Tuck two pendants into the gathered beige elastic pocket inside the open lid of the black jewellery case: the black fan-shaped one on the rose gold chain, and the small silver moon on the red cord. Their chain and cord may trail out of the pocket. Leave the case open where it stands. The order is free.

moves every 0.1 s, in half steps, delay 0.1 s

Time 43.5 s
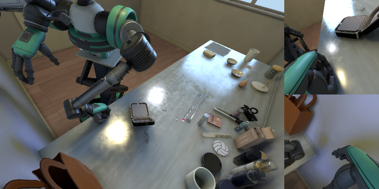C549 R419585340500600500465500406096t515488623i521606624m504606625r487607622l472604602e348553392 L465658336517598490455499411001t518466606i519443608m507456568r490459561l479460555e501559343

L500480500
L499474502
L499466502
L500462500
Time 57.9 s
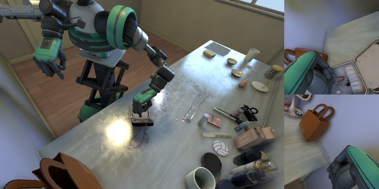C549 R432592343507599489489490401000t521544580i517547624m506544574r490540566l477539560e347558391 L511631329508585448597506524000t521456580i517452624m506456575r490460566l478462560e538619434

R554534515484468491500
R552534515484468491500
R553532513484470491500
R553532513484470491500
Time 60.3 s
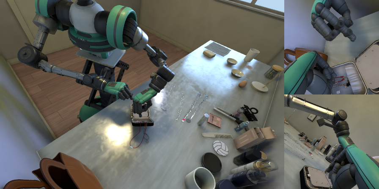C549 R499633356567572479568430478000t521544580i517547624m506544574r490540566l477539560e368611394 L511631329508585448597506524000t521456580i517452624m506456575r490460566l478462560e538619434

R523538496 L516506498506504502500
R521540496 L520510497507504503500
R519540495 L522510498508504501500
R519536497 L522510498508504501500
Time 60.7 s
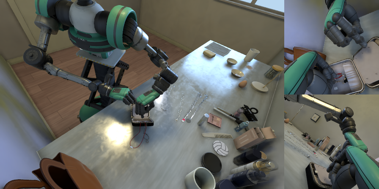C549 R504641355568571481568429480000t521544580i517547624m506544574r490540566l477539560e374612393 L514633329506587451597506522000t521456580i517452624m506456575r490460566l478462560e539618433

R514530497 L518508499507502503500e512488492
R509516499 L509504499
hold
R500502500
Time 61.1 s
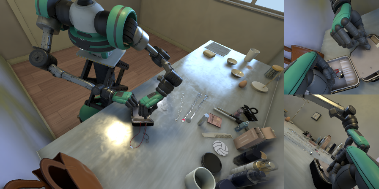C549 R507646354568571481568429480000t521544580i517547624m506544574r490540566l477539560e379614394 L517634329504589454598507521000t521456580i517452624m506456575r490460566l478462560e541616431

hold
hold
L502500501500502500500
Ri500501500
R500502500
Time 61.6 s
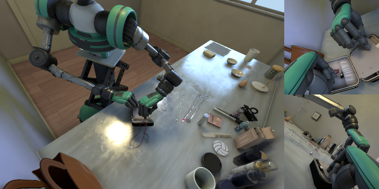C549 R507646354568571481568429480000t521544580i517547624m506544574r490540566l477539560e379614394 L517634329504589454598506520000t521456580i517452624m506456575r490460566l478462560e541616431

hold
Ri499503501
R500504500i500502501
Ri499503501
hold
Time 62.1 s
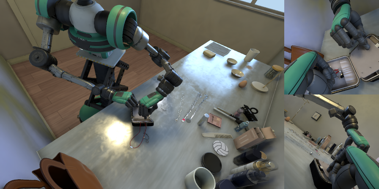C549 R507646354568571481568429480000t521544580i517548625m506544574r490540566l477539560e379614394 L517634329503589454598506520000t521456580i517452624m506456575r490460566l478462560e541616431

hold
Ri500499500
hold
Ri500498499
R500502500 L501500498
L501510492
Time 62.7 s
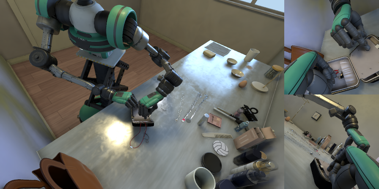C549 R507647354568571481568429480000t521544580i517550625m506544574r490540566l477539560e379614394 L517634329503589454598506520000t521456580i517452624m506456575r490460566l478462560e541616431

Ri501496499 L502522484
L503526482501500498500
Ri501494498 L503524486
R500504500i500496499 L501518496
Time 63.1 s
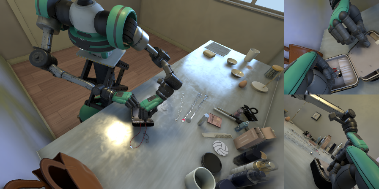C549 R507647354568571481568429480000t521544580i517550625m506544574r490540566l477539560e379614394 L518638326504589455598506520000t521456580i517452624m506456575r490460566l478462560e541617429

R500504500 L500514504
R500504500 L499514508
Ri501496499 L499516508i500498501
L500512506502500501500
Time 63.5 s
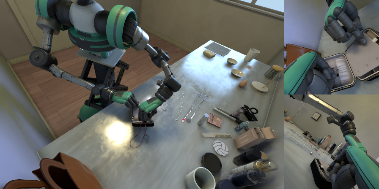C549 R507647354568570480568429480000t521544580i517549625m506544574r490540566l477539560e379614394 L518641327504589454598506520000t521456580i517454624m506456575r490460566l478462560e540617430

Ri501496499 Li499497501
Ri500495498 Li499496501
R500502500
Li499496501
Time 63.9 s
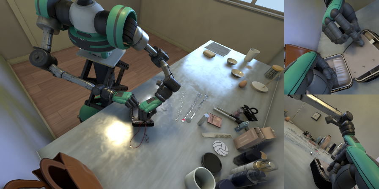C549 R507647354568571480568429480000t521544580i517549625m506544574r490540566l477539560e379614394 L517642328504589455598506520000t521456580i518454624m506456575r490460566l478462560e540617431

L500500500
L498488506
L491476505i499495502
L479470498i499497501
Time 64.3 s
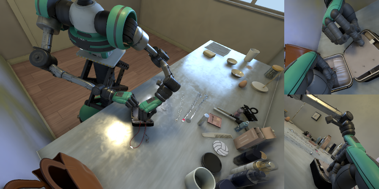C549 R507646354568570481568429480000t521544580i517547624m506544574r490540566l477539560e379614394 L517641328504589455598506520000t521456580i517454624m506456575r490460566l478462560e540617432

Ri500497499 L470474490i500499500
L471480486
Ri500499499 L479484489
Ri500498499 L490490494i500501500
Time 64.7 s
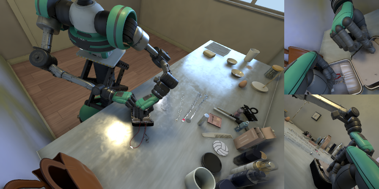C549 R507646354568571481568429480000t521544580i517547624m506544574r490540566l477539560e379614394 L512636327504589455598506520000t521456580i517452624m506456575r490460566l478462560e541617429

Li500500501
Ri500499500 L500500500
hold
L500504500499498502500
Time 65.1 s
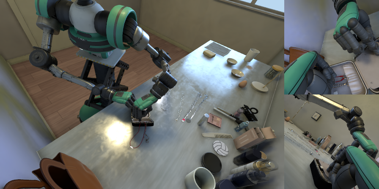C549 R507646354568571481568429480000t521544580i517547624m506544574r490540566l477539560e379614394 L511635326504589455598506520000t521456580i517453624m506456575r490460566l478462560e542616428

R498502499 L500512496
L499520491
L500520489
L500516494
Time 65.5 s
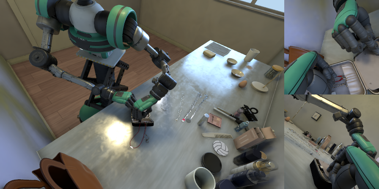C549 R507646354568571481568429480000t521544580i517548624m506544574r490540566l477539560e379614394 L511637325503589455598507521000t521456580i518453624m506456575r490460566l478462560e541617428

L499512502
R500504500 L500512506
L501514509
L501516509i499497501
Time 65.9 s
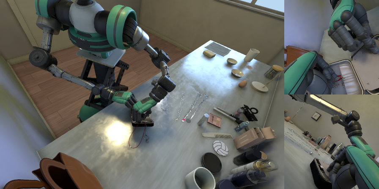C549 R507646354568571481568429480000t521544580i517548625m506544574r490540566l477539560e379614394 L511639325503589455598507521000t521456580i518454624m506456575r490460566l478462560e541618428

L501516509
Ri500498499 L500512506i499496501
L501508503
Li499496501
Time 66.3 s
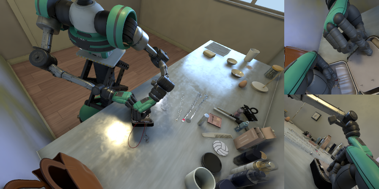C549 R507646354568571480568429480000t521544580i517548625m506544574r490540566l477539560e379614394 L510642327504589455598507521000t521456580i517454624m506456575r490460566l478462560e540618431

Ri500500499
hold
Ri500501500 Li499495502
L503494503
Ri500502500 L506480507i499494502
Ri499503500 L512470503i499498501
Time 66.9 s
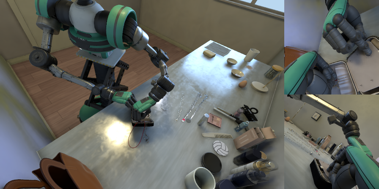C549 R507646354568571481568429480000t521544580i517547624m506544574r490540566l477539560e379614394 L511641327504589455598507521000t521456580i517452625m506456575r490460566l478462560e539618431

L519468497i500502499
Ri499504501 L516478493
Ri499504501
Ri499505501 Li500501500
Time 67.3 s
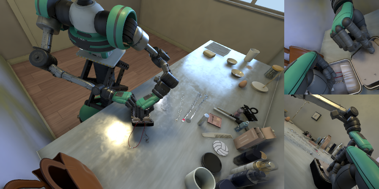C549 R507647354568571481568429480000t521544580i517548624m506544574r490540566l477539560e379614394 L514636327503589455598507521000t521456580i517451625m506456575r490460566l478462560e541617430

hold
Ri499505501
Ri499505501 L508506501
Ri499505501 L519514501
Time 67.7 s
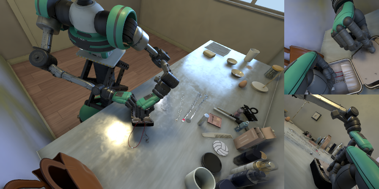C549 R507647354568571481568429480000t521544580i517549625m506544574r490540566l477539560e379614394 L514636327504589455598507521000t521456580i517452625m506456575r490460566l478462560e541617430

Ri499505501 L523520501
Ri499505501 L520520497
L512520496
R501504498i499505501 L506516496
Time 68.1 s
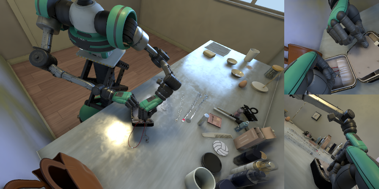C549 R507647354568571481568429480000t521544580i517550625m506544574r490540566l477539560e379614394 L518639327503589455598507521000t521456580i517452625m506456575r490460566l478462560e540617431

L502512501
R500502500 L500512506
L500510506i500499500
Ri499502500
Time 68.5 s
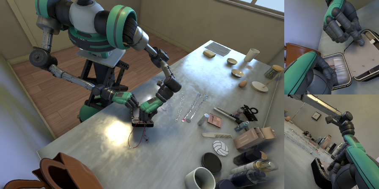C549 R507647354568571481568429480000t521544580i517552626m506544574r490540566l477539560e379614394 L518642327504589455598507521000t521456580i517453624m506456575r490460566l478462560e539618431

hold
R502504501
hold
R500502500i500501500 Li499497501
L501502503501502498500
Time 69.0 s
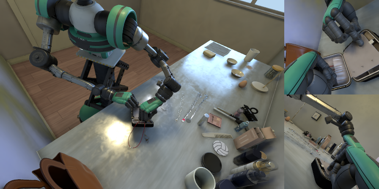C549 R507647354568571481568429480000t521544580i517552626m506544574r490540566l477539560e379614395 L518642327504589454598507521000t521456580i518454624m506456575r490460566l478462560e539618432

L500494506i499496501
L500484511
Ri500500499 L499472513
L498466510
